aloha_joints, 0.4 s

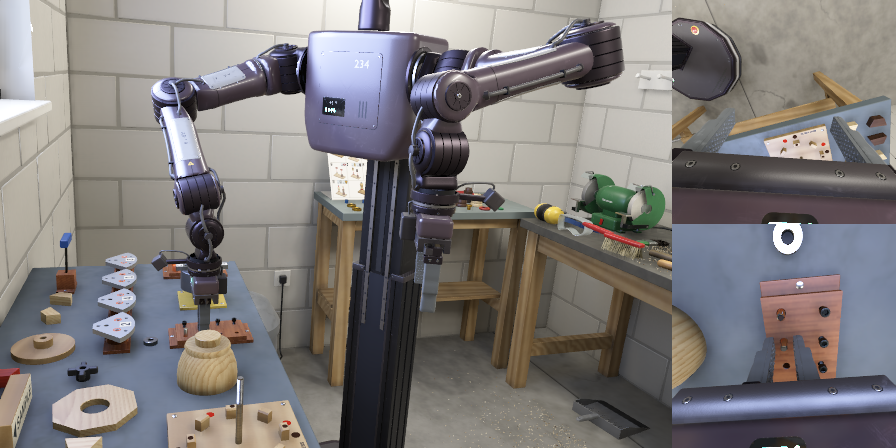R joints 73 23 -115 82 -56 -11 5, 445 -105 33, 0 0 -100, -58 -81 0, 21. L joints 120 68 -133 105 -73 6 66, 439 381 252, 0 0 -100, 84 54 0, 110. Torso joints 914. Base. Camera 1192 745 552, -79 -56 -25, -59 80 7
[2.100, 1.195, -2.314, 1.835, -1.282, 0.109, 1.158, 1.00, 1.279, 0.398, -2.007, 1.429, -0.984, -0.195, 0.086, 0.19, 0.914, 0.000, 0.000, 0.000]

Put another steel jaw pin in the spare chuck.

[2.100, 1.194, -2.314, 1.834, -1.282, 0.110, 1.158, 1.00, 1.280, 0.396, -2.007, 1.426, -0.986, -0.193, 0.085, 0.00, 0.914, 0.000, 0.000, 0.000]
